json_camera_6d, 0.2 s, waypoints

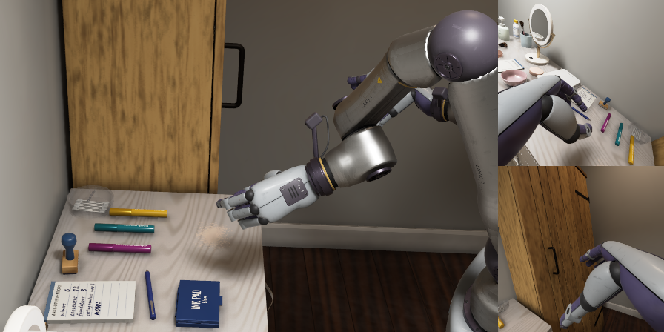R 232 -123 1548, -86 38 33, -14 -82 56, 106, tips 16 -12 136, 28 115 137, 5 116 138, -18 116 134. L -29 62 1299, -67 21 71, 60 -41 69, 8, tips 17 -27 137, 24 -69 138, 6 -36 98, -11 -30 87. Camera 843, 6 -88 -47
{"right": {"position": [0.232, -0.123, 1.548], "rotation": [-0.483, -0.436, -0.760, -0.142, -0.817, 0.559], "gripper": 0.106, "thumb": [0.016, -0.012, 0.136], "index": [0.028, 0.115, 0.137], "middle": [0.005, 0.116, 0.138], "ring": [-0.018, 0.116, 0.134]}, "left": {"position": [-0.029, 0.062, 1.299], "rotation": [-0.440, -0.886, -0.144, 0.601, -0.410, 0.686], "gripper": 0.008, "thumb": [0.017, -0.027, 0.137], "index": [0.024, -0.069, 0.138], "middle": [0.006, -0.036, 0.098], "ring": [-0.011, -0.030, 0.087]}}

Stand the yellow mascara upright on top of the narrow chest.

{"right": {"position": [0.232, -0.123, 1.548], "rotation": [-0.482, -0.436, -0.760, -0.142, -0.817, 0.559], "gripper": 0.106, "thumb": [0.016, -0.012, 0.136], "index": [0.028, 0.115, 0.137], "middle": [0.005, 0.116, 0.138], "ring": [-0.018, 0.116, 0.134]}, "left": {"position": [-0.051, 0.065, 1.335], "rotation": [-0.312, -0.943, 0.113, 0.738, -0.166, 0.654], "gripper": 0.008, "thumb": [0.017, -0.029, 0.137], "index": [0.024, -0.072, 0.138], "middle": [0.005, -0.037, 0.099], "ring": [-0.011, -0.031, 0.088]}}
